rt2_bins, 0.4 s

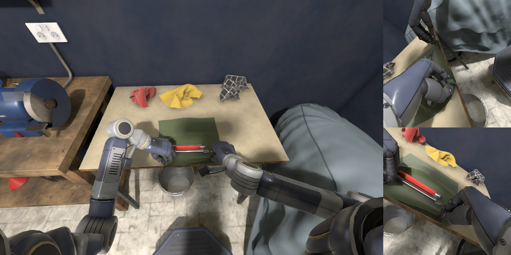R 411 -110 844, 22 13 -97, 98 0 22, 0, tips 15 42 125, 23 51 126, 3 54 127, -13 47 122, -27 49 109. L 418 88 817, 0 -4 -100, 0 100 -4, 3, tips 17 -40 122, 21 -55 124, 4 -60 126, -13 -54 122, -27 -56 109. Base. Head -3 50. Camera 110 -5 1401, 64 -3 -77, -5 -100 0

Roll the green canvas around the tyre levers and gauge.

0 138 129 136 127 149 128 255 128 128 128 128 128 128 128 128 128 128 128 128 128 128 128 135 129 139 130 137 128 255 128 126 127 128 129 127 128 128 128 128 128 128 128 129 128 128 128 128 128 128
